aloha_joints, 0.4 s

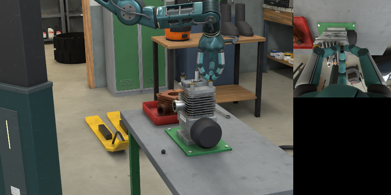R joints 67 48 48 40 -93 96, 360 -471 262, 0 0 -100, -93 -36 0, 11, tips 0 -15 153, 12 7 153, -12 7 154. Torso joints 828. Base. Camera -1030 -1163 664, 78 55 -30, 57 -82 -3
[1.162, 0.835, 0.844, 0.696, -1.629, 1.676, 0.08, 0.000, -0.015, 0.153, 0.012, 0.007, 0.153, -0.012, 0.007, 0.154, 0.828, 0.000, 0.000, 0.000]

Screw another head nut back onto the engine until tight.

[1.107, 0.625, 1.254, 0.393, -1.303, 2.529, 0.00, 0.000, -0.007, 0.150, 0.004, 0.002, 0.148, -0.003, 0.002, 0.148, 0.828, 0.000, 0.000, 0.000]
